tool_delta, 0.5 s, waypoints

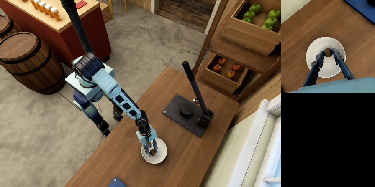R 37 999 182, 22 89 -40, -88 0 -47, 34. Camera 1047, -3 86 51, 100 3 0

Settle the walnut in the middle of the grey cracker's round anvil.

R501444425510503482495
